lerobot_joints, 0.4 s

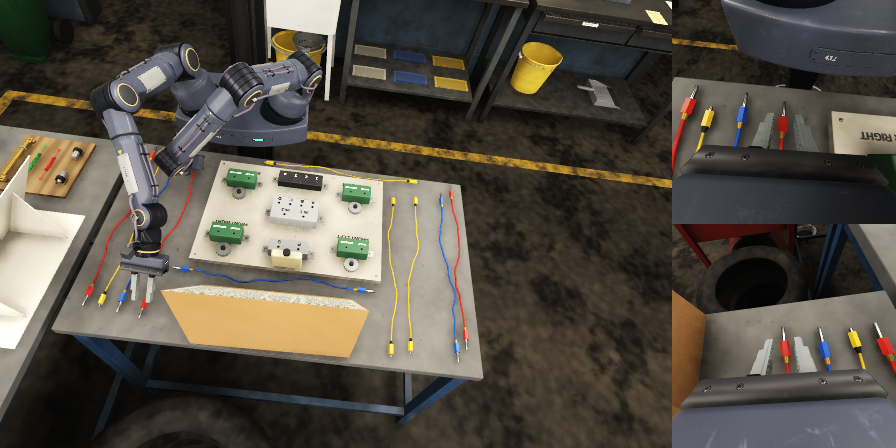R joints 6 70 14 59 -92 27 -109, 779 -197 23, 70 -10 -71, -14 -99 0, 28. L joints -36 77 8 74 6 77 41, 273 -149 23, -70 6 -71, 8 100 0, 28. Torso joints 581. Base. Camera 1260 214 1108, -57 9 -82, 1 99 10
{"right_j1.pos": 6.3, "right_j2.pos": 70.3, "right_j3.pos": 14.0, "right_j4.pos": 58.7, "right_j5.pos": -92.2, "right_j6.pos": 27.1, "right_j7.pos": -108.6, "right_grip.pos": 26, "left_j1.pos": -35.5, "left_j2.pos": 76.8, "left_j3.pos": 8.4, "left_j4.pos": 73.7, "left_j5.pos": 5.7, "left_j6.pos": 77.4, "left_j7.pos": 41.1, "left_grip.pos": 26, "t1.pos": 580.7, "forward.pos": 0.0, "left.pos": 0.0, "turn_left.pos": 0.0}

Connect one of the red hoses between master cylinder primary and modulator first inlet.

{"right_j1.pos": 7.0, "right_j2.pos": 73.1, "right_j3.pos": 13.1, "right_j4.pos": 58.3, "right_j5.pos": -98.4, "right_j6.pos": 25.3, "right_j7.pos": -102.9, "right_grip.pos": 26, "left_j1.pos": -35.1, "left_j2.pos": 80.1, "left_j3.pos": 7.9, "left_j4.pos": 72.2, "left_j5.pos": 5.3, "left_j6.pos": 75.9, "left_j7.pos": 40.1, "left_grip.pos": 26, "t1.pos": 581.7, "forward.pos": 0.1, "left.pos": 0.0, "turn_left.pos": 0.0}
